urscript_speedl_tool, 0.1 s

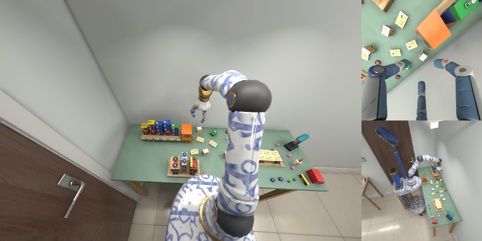R 126 574 539, -1 100 3, -25 -3 97, 60, tips 0 -38 147, 33 19 147, -33 19 147. Base. Camera 799, 0 75 66, 100 0 0

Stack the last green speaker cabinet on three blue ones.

speedl(in_tool([-0.282, -0.068, 0.176, 0.03, 0.01, -0.52]), a=5)
rq_move(147)
set_thumb([0.000, 0.000, 0.000])
set_index([0.000, 0.000, 0.000])
set_middle([0.000, 0.000, 0.000])
set_base([0.000, 0.000, 0.00])
